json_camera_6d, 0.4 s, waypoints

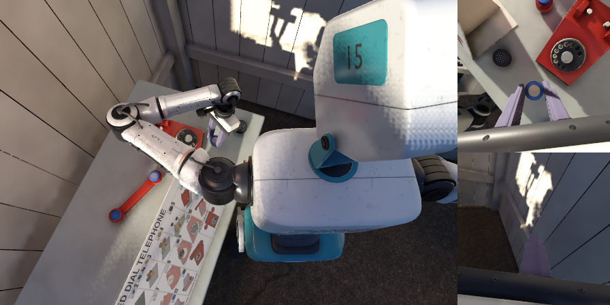R 668 -258 1101, -46 -52 72, 74 -67 -2, 0. L -53 -48 1011, -21 51 83, -63 -72 29, 37. Base. Camera 1058, -1 -36 -93
{"right": {"position": [0.668, -0.258, 1.101], "rotation": [-0.496, -0.529, -0.689, 0.739, -0.674, -0.015], "gripper": 0.000}, "left": {"position": [-0.053, -0.048, 1.011], "rotation": [-0.747, 0.467, -0.473, -0.632, -0.721, 0.286], "gripper": 0.037}, "base": [0.000, 0.000, 0.000]}

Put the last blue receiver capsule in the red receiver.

{"right": {"position": [0.668, -0.258, 1.101], "rotation": [-0.496, -0.529, -0.688, 0.739, -0.674, -0.015], "gripper": 0.000}, "left": {"position": [-0.194, -0.009, 1.005], "rotation": [-0.765, 0.437, -0.473, -0.603, -0.744, 0.289], "gripper": 0.000}, "base": [0.000, 0.000, 0.000]}
